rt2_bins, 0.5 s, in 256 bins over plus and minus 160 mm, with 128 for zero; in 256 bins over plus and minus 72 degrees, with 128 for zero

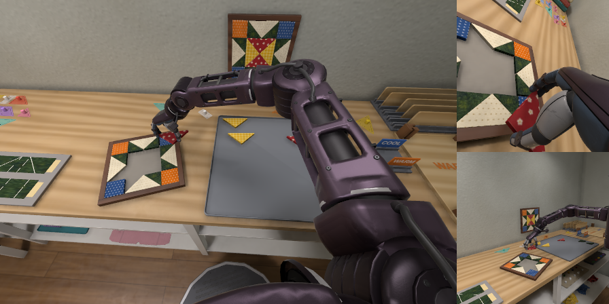R 578 46 80, 0 0 -100, 60 80 0, 65, tips 13 1 104, 20 78 105, 5 79 105, -8 34 53, -18 33 48. Base. Head -17 52. Camera 124 -24 518, 59 -18 -78, -29 -96 0

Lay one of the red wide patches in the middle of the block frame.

0 131 204 109 128 128 134 96 128 128 128 128 128 128 128 128 128 128 128 128 128 128 128 128 128 128 128 128
